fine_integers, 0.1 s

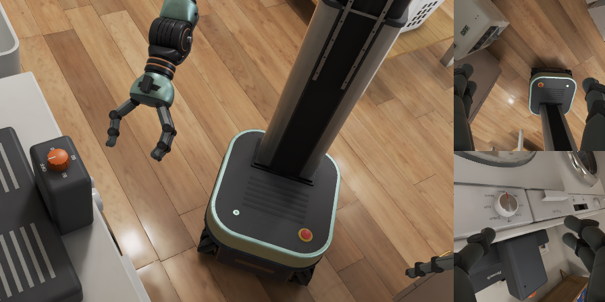R 429 -382 855, 88 2 -48, 10 97 23, 83, tips 0 -51 146, 12 49 147, -12 49 147. L 545 237 921, 0 0 -100, 0 -100 0, 126, tips 0 75 145, 12 -74 147, -12 -74 147. Camera 987 -205 1674, -60 0 -80, -25 95 18
42947,-38173,85450,2463,20564,1788,8258,0,-5062,14569,1152,4907,14655,-1152,4907,14655,54461,23701,92147,-31398,-4,27,12610,0,7516,14543,1151,-7410,14652,-1152,-7410,14652

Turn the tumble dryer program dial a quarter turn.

43692,-38132,85060,3163,19154,974,8275,0,-5060,14585,1152,4990,14651,-1152,4990,14651,54474,23674,92144,-31407,-3,15,12610,0,7516,14543,1151,-7410,14652,-1152,-7410,14652
